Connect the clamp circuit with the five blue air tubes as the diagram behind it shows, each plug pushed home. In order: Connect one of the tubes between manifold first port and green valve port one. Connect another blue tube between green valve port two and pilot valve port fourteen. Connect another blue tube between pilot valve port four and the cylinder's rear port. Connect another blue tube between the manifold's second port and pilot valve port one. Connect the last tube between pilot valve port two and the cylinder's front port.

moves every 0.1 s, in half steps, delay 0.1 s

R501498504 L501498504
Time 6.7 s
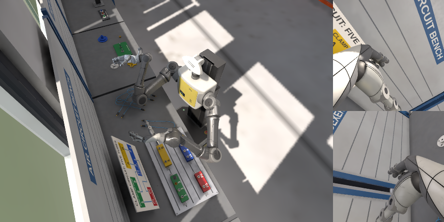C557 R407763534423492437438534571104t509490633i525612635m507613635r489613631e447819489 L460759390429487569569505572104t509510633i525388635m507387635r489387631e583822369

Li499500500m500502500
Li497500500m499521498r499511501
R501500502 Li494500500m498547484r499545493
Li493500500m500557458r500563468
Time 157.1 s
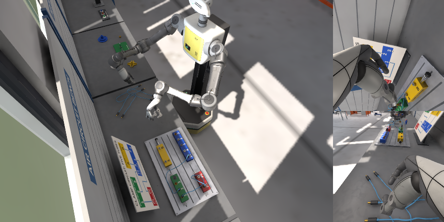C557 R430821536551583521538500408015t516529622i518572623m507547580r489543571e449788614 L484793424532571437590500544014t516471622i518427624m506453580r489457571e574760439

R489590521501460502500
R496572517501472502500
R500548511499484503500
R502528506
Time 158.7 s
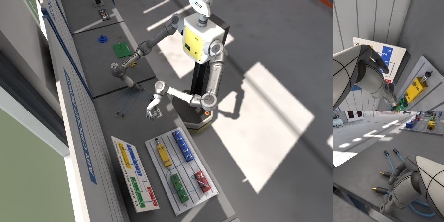C557 R436847545545584531557500418015t516529622i518572623m507547580r489543571e454794613 L484793424532571437590500544014t516471622i518427624m506453580r489457571e575760439

R512512508
R507506506
hold
R503502503
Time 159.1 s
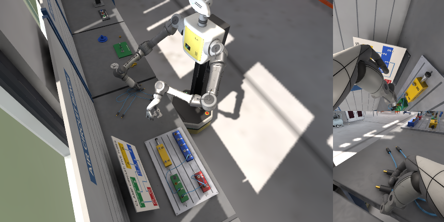C557 R438849546545584531557500418014t516529622i518572623m507547580r489543571e455795614 L484793424532571437590500544014t516471622i518427624m506453580r489457571e574760439

Ri500500501
hold
Rt500501501i500499501
Rt500504501i500496501
Ri500495500
Rt501505500i501495500
Rt501505500i501495500
Ri501495500
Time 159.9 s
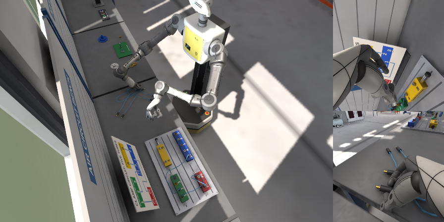C557 R438849546545584531557500418007t517534622i519567624m507547580r489543571e455795615 L484793424532571437590500544014t516471622i518427624m506453580r489457571e574760439

Rt501504500i500495500
Rt500504499i500496498m500500499
Rt501515494i502486492m500500497r500500497
Rt503524489i505478486m500500496
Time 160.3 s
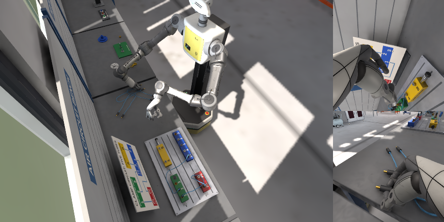C557 R438849546545584531557500418003t517537622i519563623m507547580r489543571e455795615 L484793424532571437590500544014t516471622i518427624m506453580r489457571e574760439

Rt503527488i506476485r500500497
R503496501t502526488i505476485m500500497r500500497 L501498502500502500500
R503490501t502526489m500500497r500500497 L499500503500506500500
R503470501500502500500t502523490i505477487m500500497r500500497 L492506507500518500500
